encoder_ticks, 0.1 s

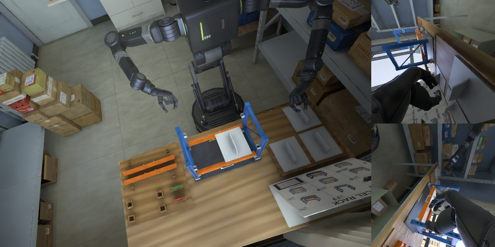R joints 104 114 -117 127 123 -35 -118, 334 -363 177, 76 0 -64, 1 100 0, 31, tips 15 24 125, 24 70 126, 6 69 125, -10 40 66, -22 39 59. L joints 90 62 -124 94 40 11 -26, 553 282 94, 84 0 -55, 0 100 1, 24, tips 15 -27 125, 24 -67 126, 7 -66 125, -10 -40 66, -22 -39 59. Torso joints 366. Base. Camera 931 -272 1069, -47 -4 -88, 28 94 -19
3228,3339,717,3495,3442,1651,700,31,15,24,125,24,70,126,6,69,125,-10,40,66,-22,39,59,3069,2755,640,3118,2501,2176,1750,24,15,-27,125,24,-67,126,7,-66,125,-10,-40,66,-22,-39,59,366,0,0,2048

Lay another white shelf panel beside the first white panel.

3228,3339,712,3494,3444,1654,695,32,16,23,125,24,70,126,6,70,125,-10,40,66,-21,39,59,3052,2743,628,3053,2442,2238,1808,24,15,-27,125,24,-67,126,6,-66,126,-10,-40,65,-21,-39,58,368,0,0,2048
